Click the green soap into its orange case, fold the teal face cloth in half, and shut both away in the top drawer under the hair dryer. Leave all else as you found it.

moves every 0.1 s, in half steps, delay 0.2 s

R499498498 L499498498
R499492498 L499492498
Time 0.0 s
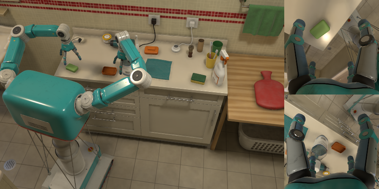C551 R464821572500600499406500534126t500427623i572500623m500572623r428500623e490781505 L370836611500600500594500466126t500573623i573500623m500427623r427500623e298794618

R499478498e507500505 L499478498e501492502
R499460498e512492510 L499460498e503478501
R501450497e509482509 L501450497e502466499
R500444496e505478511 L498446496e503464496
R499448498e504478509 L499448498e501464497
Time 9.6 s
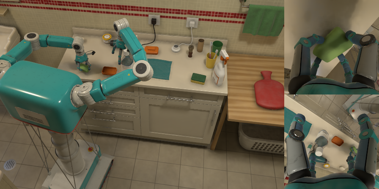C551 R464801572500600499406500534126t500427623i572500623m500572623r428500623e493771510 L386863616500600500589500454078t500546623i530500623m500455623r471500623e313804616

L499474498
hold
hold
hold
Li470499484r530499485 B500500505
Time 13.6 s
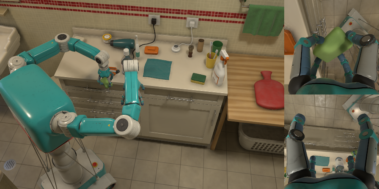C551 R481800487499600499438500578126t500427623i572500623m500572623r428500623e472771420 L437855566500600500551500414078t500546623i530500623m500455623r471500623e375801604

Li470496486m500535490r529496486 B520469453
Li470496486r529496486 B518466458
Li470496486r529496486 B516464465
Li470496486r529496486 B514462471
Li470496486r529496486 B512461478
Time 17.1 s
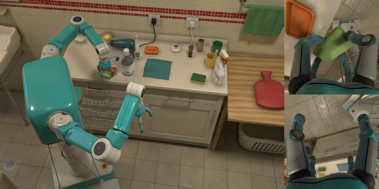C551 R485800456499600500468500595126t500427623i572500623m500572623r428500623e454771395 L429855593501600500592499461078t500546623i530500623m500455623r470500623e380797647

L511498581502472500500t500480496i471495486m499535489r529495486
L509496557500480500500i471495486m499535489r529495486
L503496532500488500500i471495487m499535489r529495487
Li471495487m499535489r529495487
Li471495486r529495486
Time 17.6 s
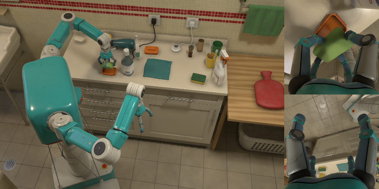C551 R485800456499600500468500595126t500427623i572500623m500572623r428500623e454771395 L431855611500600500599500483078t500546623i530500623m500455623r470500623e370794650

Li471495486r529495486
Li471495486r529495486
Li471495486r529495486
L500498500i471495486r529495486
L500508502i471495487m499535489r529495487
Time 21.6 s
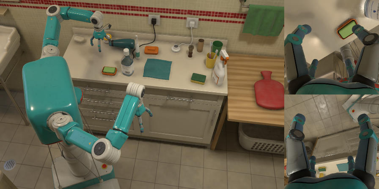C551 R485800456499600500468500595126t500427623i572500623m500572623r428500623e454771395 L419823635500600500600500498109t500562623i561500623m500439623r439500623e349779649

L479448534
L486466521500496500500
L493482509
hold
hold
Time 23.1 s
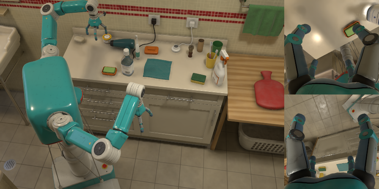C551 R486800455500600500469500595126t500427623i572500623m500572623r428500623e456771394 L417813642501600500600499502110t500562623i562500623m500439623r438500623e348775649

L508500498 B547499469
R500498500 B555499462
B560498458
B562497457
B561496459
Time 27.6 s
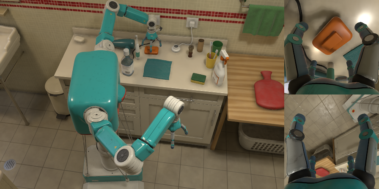C551 R526800434499600500498500600126t500427623i572500623m500572623r428500623e478771385 L508863666500600500600500490119t500566623i567500623m500434623r433500623e441781662

L498512498
L498526498
L498540498500502500500
L498546498
L498540500
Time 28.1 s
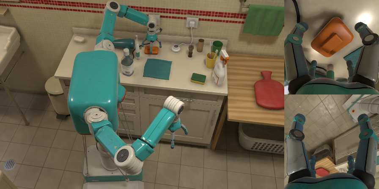C551 R526800434499600500498500600126t500427623i572500623m500572623r428500623e478771385 L508868666500600500599500490119t500566623i567500623m500434623r433500623e442784663

L500526500
L498512500
hold
hold
Lt500494500i496500500m500504500r504500500
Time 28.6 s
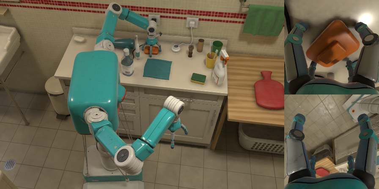C551 R526800434499600500498500600126t500427623i572500623m500572623r428500623e478771385 L508875666500600500599500489119t500566623i567500623m500434623r433500623e444787663

Lt500487500i488500500m500512500r512500500
Lm500512500r512500500
Lt500492500i489500500m500512500r511500500
Lt500507500i489500500m500499500r512500500
Li488500500r512500500
Li488500500r512500500
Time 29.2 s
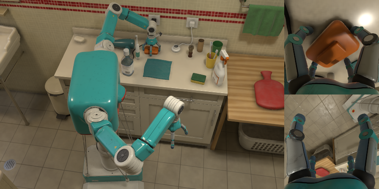C551 R526800434499600500498500600126t500427623i572500623m500572623r428500623e478771385 L508875666500600500599500489102t500557623i554500623m500442623r447500623e444787663

Lt500502500i488500500r512500500
Li488500500r512500500
Lt500488501i494500499m500509501r506500499
Lt500478500i481500495m500524500r519500495
Lt500471498i468500489m500537496r531500489
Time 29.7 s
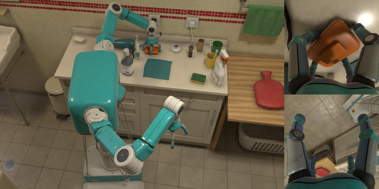C551 R526800434499600500498500600126t500427623i572500623m500572623r428500623e478771385 L508875666500600500599500490110t500563623i542500624m500441623r459500624e444787663

Lt500473497i466500487m500539494r534500487
Lt500474498i466500488m500538495
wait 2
R500498508500492500500t500503501i496500501m500496501r504500501e501492504 L500482500
R500498518500482500500t500508503i488500504m500488504r512500504e504488507 L500462500
R502496526500474500500t500503501i497500501m500497501r503500501e513490513 L498440500
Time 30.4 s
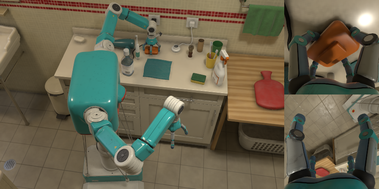C551 R526800434499600500497500600126t500427623i572500623m500572623r428500623e478771386 L508875666500600500599500490096t500555623i540500623m500445623r460500623e444786663

R503496532500470500500t500509502i487500503m500486503r514500503 L498424500500502500500
R504496536500466500500t500498498i503500498m500503498r497500498 L500412498500510500500
R504498536502466498500t500500498i502500497m500502497r498500497 L500406500500518500500
R502498534502466498500t500500498i504500497m500504497r496500497 L500400500500526500500
R502498534500466500500t500504499i500500498m500500498r500500498e521494520 L498396500500532500500
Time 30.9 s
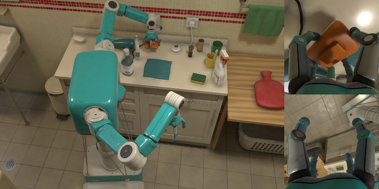C551 R527800443499600500471500596115t500434625i563500626m500563626r437500626e484769390 L508856666500600500599500485096t500555623i540500623m500445623r460500623e438778662

R504496534500466500500t500505499i497500499m500497499r503500499e521492522 L498396500500536500500
R504496536500466500500t500505500i496500500m500496500r504500500e521496522 L500396500500538500500
R504498536500466500500i495500500m500495500r505500500e517492521 L500392500498538500500
R502498534500466500500t500502500i495500500m500495500r505500500e513486522 L500392500498538502500i466499488m500536495r533499488
R502496534500466498500t500502500i495500500m500495500r505500500e515490521 L500396500500538502500i467499488r533499488
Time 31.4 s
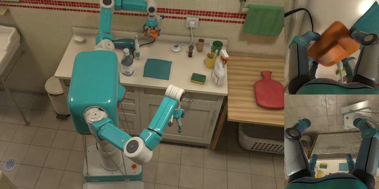C551 R528800453499600500439500579108t500440623i561500623m500561623r439500623e489768396 L508825666501600500587499451096t500555623i540500623m500446624r460500623e435773660

R504496536500466498500t500506500i495500500m500495500r505500500 L500404500500536500500i467499488r533499488
R504496536502466500500t500502500i495500500m500495500r505500500 L500426500500526500500i467498488r533498488
R504498534502468500500t500502500i495500500m500495500r505500500 L500452500500516500500i467498488r533498488
R502498528500472500500t500502500i495500500m500496500r504500500 L498476500500508500500i467498488r533498488
R500498520500480500500t500503500m500497500r503500500 Li467498488r533498488
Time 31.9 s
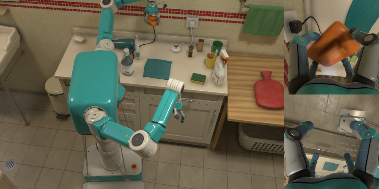C551 R530800463500600500417500556096t500444623i554500623m500554623r446500623e495767402 L508803666500600500570500429096t500555623i540500623m500446623r460500623e439773660

R498496511500490498500t500503500 Li467498488r533498488
R498496502500496498500t500501500i497500500m500497500r503500500 Li467498488r533498488
Rt500506500i489500500m500489500r511500500 Li467498488r533498488
Rt500502500i501500500m500500501r500500501 Li467498488r533498488
Ri503500500m500503500r498500500 Li467498488r533498488
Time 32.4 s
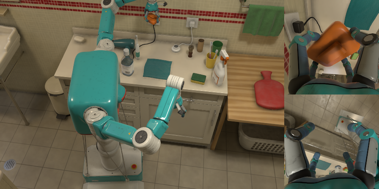C551 R530800466500600500412500547090t500447623i550500623m500550623r450500623e496767404 L508802666500600500569500428096t500555623i540500623m500446623r460500623e440773660

Rm500505500r495500500 Li467498488r533498488
Li467498488m500535495r533498488
R498496498 Li467498488r533498488
Li467498488r533498488
Li467497488r533497488
Li467497488r533497488
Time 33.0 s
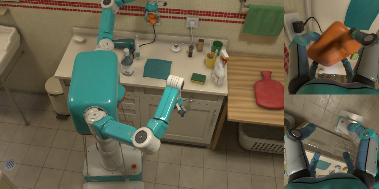C551 R530800465500600500412500547088t500449623i551500623m500550623r450500623e496767404 L508802666500600500569500428096t500555623i540500623m500445623r460500623e440773660

Li467497488r533497488
Li467497488r533497488 B504500496
Li467497488r533497488 B515500485
Li467497488r533497488 B529499469
R507502496 L511500495i467497488r533497488 B542499456
Li467497488r533497488 B551498447
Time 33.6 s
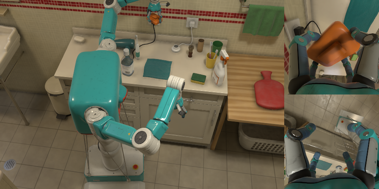C551 R535800459501600500415501552088t500449623i551500623m500550623r450500623e498767401 L525802660500600500565500424096t500555623i540500623m500445623r460500623e453773659

L504498499i467497488r533497488 B555498440
Li467497488r533497488 B554496445
Li467497488r533497488 B547495457
Li467497488r533497488 B536494475
Li467497488r533497488 B521493497
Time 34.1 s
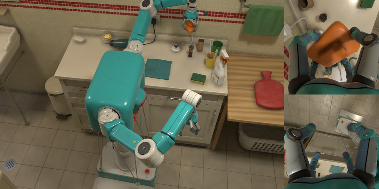C551 R548800435500600500429500570088t500449623i551500623m500550623r450500623e498767388 L585803633500600500546500411096t500555623i540500623m500445623r460500623e513774649

R490494506 L486494508i467496488r533496488 B510491516
Li467496488r533496488 B511491515
Li467496488r533496488 B521492508
Li467496488r533496488 B532493511
Li467496488r533496488 B542495519
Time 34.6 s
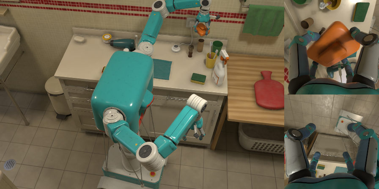C551 R554799431501600500430501572088t500449623i551500623m500550623r450500623e503767384 L594802629501600500544500410096t500555623i540500623m500445623r460500623e527773645

Li467496488r533496488 B551496520
Li467496488r533496488 B558497520
L499496498i467496488r533496488 B562498520
Li467496488r533496488 B564499520
Li467496488r533496488 B565500519
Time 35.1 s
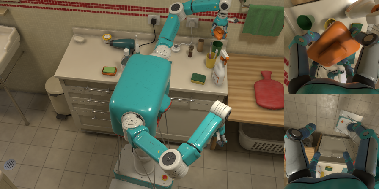C551 R581800424500600500430500572088t500449623i551500623m500550623r450500623e530767376 L620802621500600500544500410096t500555623i540500623m500445623r460500623e554773637

Li467496488m500535494r533496488 B562500516
L496496500i467496488r533496488 B557501513
Li467496488r533496488 B550502512
Li467496488r533496488 B542502511
Lt500476498i467496488r533496488 B531502507
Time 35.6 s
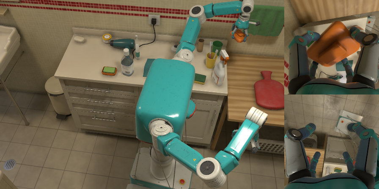C551 R614800417500600500429500570088t500449623i551500623m500550623r450500623e563767367 L649803615500600500546500411096t500555623i540500623m500446623r460500623e581773629

Li467496488r533496488 B520502505
Li467496488r533496488
Li467496488r533496488 B501503504
Li467496488r533496488 B499503507
Li467496488r533496488 B498503514
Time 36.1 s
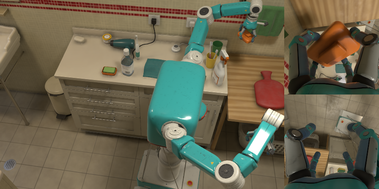C551 R623800416500600500428500569088t500449623i551500623m500550623r450500623e574767365 L655802615500600500548500412096t500555623i540500623m500446623r460500623e588773627

Li467496488r533495488 B497503521
R499496503 Li467495488r533495488 B496504526
L495496503i467495488r533495488 B495505532
Li467495488r533495488 B495506539
Li467495488r533495488 B495507546
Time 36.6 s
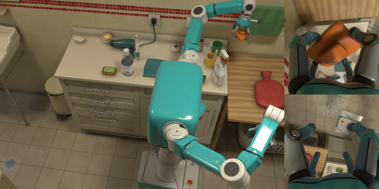C551 R627800422500600500423500563088t500449623i551500623m500550623r450500623e582767368 L644802622500600500554500416096t500555623i540500623m500446623r460500623e576773630

L501500502i467495488r533495488 B494508551
L498498501i467495488r533495488 B494509557
R498498501 L496496501i467495488m500536494r533495488 B493510563
Li467495488r533495488 B493512568
L498498500i467495489r533495489 B493513575
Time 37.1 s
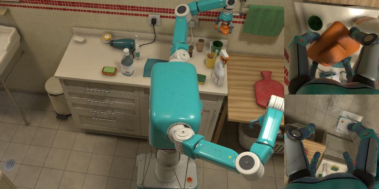C551 R635800437500600500413500549088t500449623i551500623m500550623r450500623e600767377 L617802638500600500568500426096t500555623i540500623m500446623r460500623e549773634

R498498502 Li467495489r533495489 B492515579
Li467495489r533495489 B492517583
Li467495489r533495489 B493518591
R500498502 L498498502i467495489r533495489 B494520597
Li467495489r533495489 B494522598
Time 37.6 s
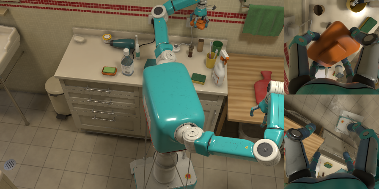C551 R640800461500600500404500527088t500449623i551500623m500550623r450500623e621767394 L575802651500600500583500445096t500555623i540500623m500446623r460500623e510773631

Li467495489r533495489 B495524601
L498496498i467495489r533495489 B495526602
Lt500477499i467495489r533495489 B495528599
Li467495489r533495489 B494530597
Li467495489r533495489 B494532598
